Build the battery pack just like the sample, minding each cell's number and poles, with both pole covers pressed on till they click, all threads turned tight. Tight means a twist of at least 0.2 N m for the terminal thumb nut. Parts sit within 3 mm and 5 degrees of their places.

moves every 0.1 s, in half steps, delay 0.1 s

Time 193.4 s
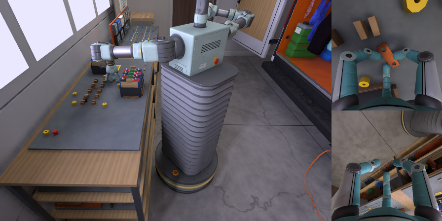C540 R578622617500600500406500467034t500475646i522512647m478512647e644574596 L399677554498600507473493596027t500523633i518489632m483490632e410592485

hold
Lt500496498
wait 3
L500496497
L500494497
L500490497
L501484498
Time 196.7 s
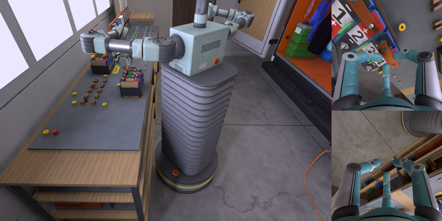C540 R578622617500600500406500467034t500475646i522512647m478512647e644574596 L431640538500600500400500502024t500523633i515489631m484489631e406575472

hold
hold
L502502497
L502504497500498500500
L502506497
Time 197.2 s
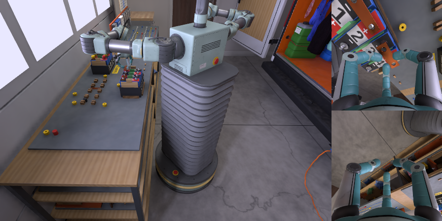C540 R578622617500600500406500467034t500475646i522512647m478512647e644574596 L431641538500600500400500502024t500523633i515489631m484489631e406575472

L501506498
L500506497
L500508497
L500508497
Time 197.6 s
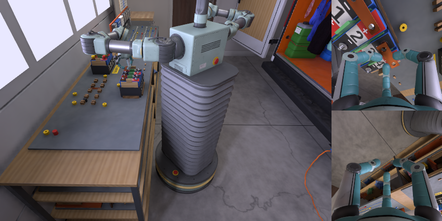C540 R578622617500600500406500467034t500475646i522512647m478512647e644574596 L431642538500600500400500501024t500523633i515489631m484489631e406576472

L500508497
L501508498
L501508498
L501508498
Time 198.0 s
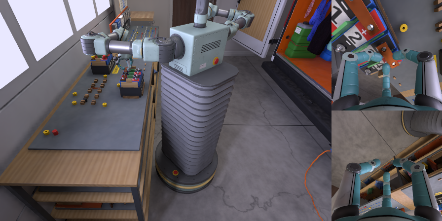C540 R578622617500600500406500467034t500475646i522512647m478512647e644574596 L431644538500600500400500501024t500523633i515489631m484489631e406577472

L500506497
hold
hold
hold
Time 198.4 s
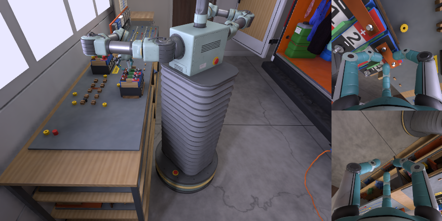C540 R578622617500600500406500467034t500475646i522512647m478512647e644574596 L431645538500600500400500501024t500523633i515489631m484489631e406578472

hold
Lt500497498i500502499m500502499
Lt500501499i504499500m496499500
Lt500507501i510496501m491496501
Lt500509501i511495501m489495501
Lt500507500
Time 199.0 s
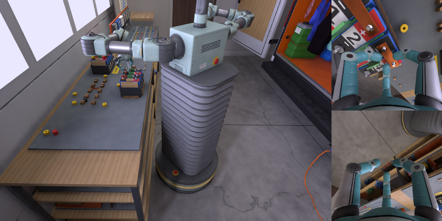C540 R578622617500600500406500467034t500475646i522512647m478512647e644574596 L431645538500600500400500501033t500526633i520488632m480488632e406577472

Li506497501m493497501
Li506498501m493498501
Li505498502m494498502
L501498498i505499502m494498502
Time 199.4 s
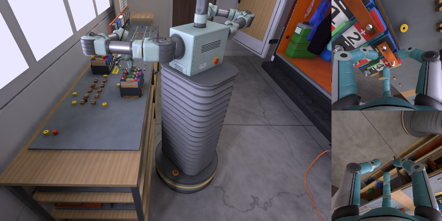C540 R578622617500600500406500467034t500475646i522512647m478512647e644574596 L431644538500600500400500501044t500531632i526485632m475485632e406577472

hold
L501486496i503499501
L501466496
L501446496i499500500m499500501
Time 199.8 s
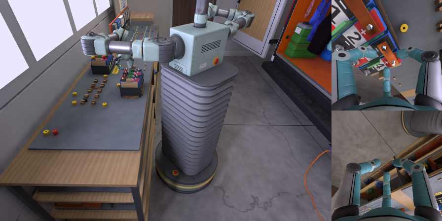C540 R578622617500600500406500467034t500475646i522512647m478512647e644574596 L431643538500600500400500501050t500531632i529484633m470483633e406576472

L501434498m502501499
L501442498i498501499m503501499
L501460498i498501499
hold
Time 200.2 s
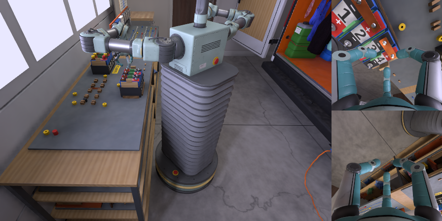C540 R578622617500600500406500467034t500475646i522512647m478512647e644574596 L431635538500600500400500501048t500531632i528484633m472484633e407572472

hold
hold
hold
B501500496
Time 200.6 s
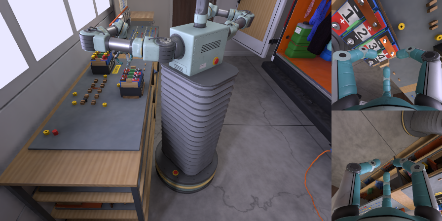C540 R578622617500600500406500467034t500475646i522512647m478512647e644574596 L431633538500600500400500501047t500531632i527485632m473484633e407571472

B504498483
B507495465
B511492449
B514490438
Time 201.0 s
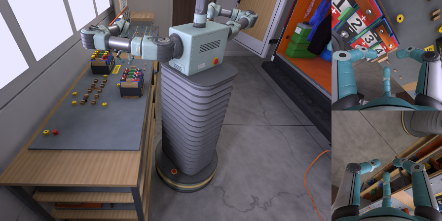C540 R588622616500600500403500475034t500475646i522512647m478512647e653574590 L435633550500600500400500510047t500531632i527485632m473484633e406571487

B515490432
B514490433
B513491440
B511493452
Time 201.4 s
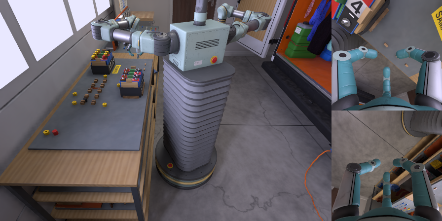C540 R612622615500600500400500494034t500475646i522512647m478512647e670574576 L449633577500600500404500528047t500531632i527485632m473484633e408571520

B507496469
B502498487
hold
hold
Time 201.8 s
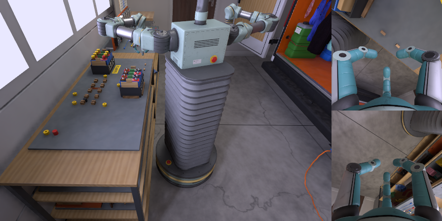C540 R619622612500600500400500499034t500475646i522512647m478512647e675574571 L454633584500600500406500533047t500531632i527485632m473484633e410571529

hold
hold
hold
hold
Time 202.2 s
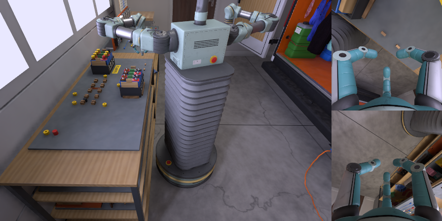C540 R618622612500600500400500499034t500475646i522512647m478512647e674574571 L454633584500600500406500533047t500531632i527485632m473484633e410571530

hold
hold
hold
hold
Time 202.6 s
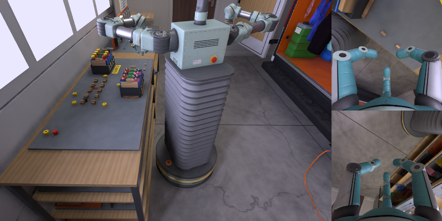C540 R619622612500600500400500499034t500475646i522512647m478512647e675574571 L454633584500600500406500533047t500531632i527485632m473484633e410571530

hold
Lt500502502i503498504m497498504
Lt500506509i511494514m490494514
Lt500520514i514492512m486492512
Lt500525511i522487509m478488509
Lt500530506i523486503m477487503
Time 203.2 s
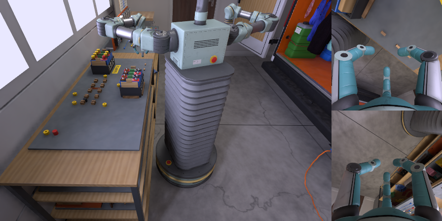C540 R619622612500600500400500499034t500475646i522512647m478512647e675574571 L454633584500600500406500533072t500543643i538478644m462478645e410571530

Lt500527501i526485501m474485501
Lt500524500i522487500m478487500
Lt500514500
Lt500508500
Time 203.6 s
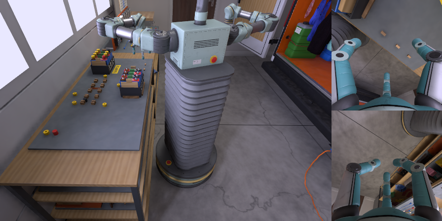C540 R619622612500600500400500499034t500475646i522512647m478512647e675574571 L454633584500600500406500533139t500577647i568461647m432461647e410571530

Lt500504500
Lt500502499
Lt500501500
L497498495
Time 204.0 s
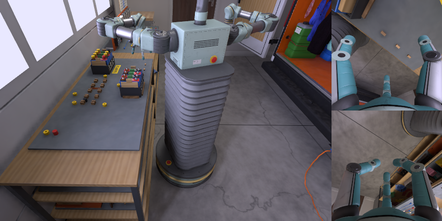C540 R619622612500600500400500499034t500475646i522512647m478512647e675574571 L454633584500600500406500533142t500582647i571459646m429459647e410571530

L482498488500494500500
L462498477502488501500
L431498461502478504500
R498496496 L404500447502470504500
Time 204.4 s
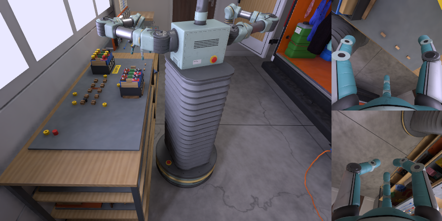C540 R619622612500600500400500499034t500475646i522512647m478512647e675574571 L451633582500600500405500530142t500582647i571459646m429459647e408571525

L381500434503462505500
L366500427503458505500
L359500424505456507500
L356500421503454505500
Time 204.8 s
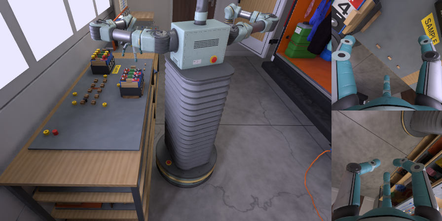C540 R618622612500600500400500499034t500475646i522512647m478512647e675574571 L433634573497600502401497510142t500582647i571459646m429459647e402573507

L356500421505454507500
L356500421505454507500
L357500423505454507500
L358500421505454507500
